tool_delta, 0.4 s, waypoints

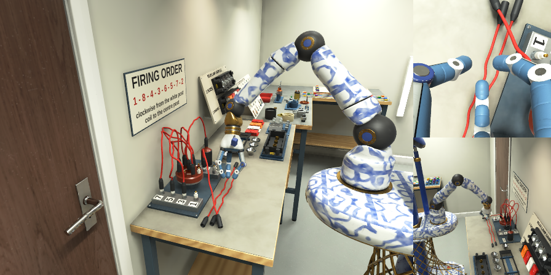R 69 500 875, -12 88 -46, -87 13 47, 30, tips 0 -22 146, 20 11 147, -20 11 147. Base. Camera 623, -1 37 93, 100 3 0

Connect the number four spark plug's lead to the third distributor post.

R558496583513514556499t500500500i500500500m500500500 B500500500
